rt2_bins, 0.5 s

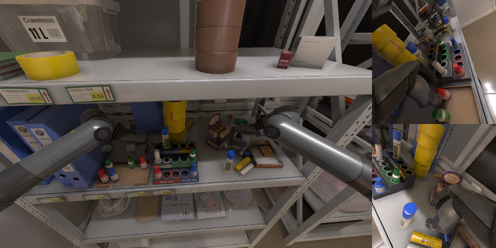R 585 -183 1104, -10 15 -98, 85 53 0, 35, tips 17 22 123, 26 73 125, 6 72 125, -13 40 66. L 531 212 1092, 0 0 -100, -59 81 0, 30, tips 17 -23 124, 26 -70 125, 6 -70 125, -13 -40 66. Base. Camera 138 5 1534, 81 4 -58, 5 -100 0

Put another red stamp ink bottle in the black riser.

0 128 128 128 128 128 128 163 128 128 128 128 128 128 128 128 128 128 128 128 128 128 117 128 128 128 175 128 128 128 128 128 128 128 128 128 128 128 128 128 128 128
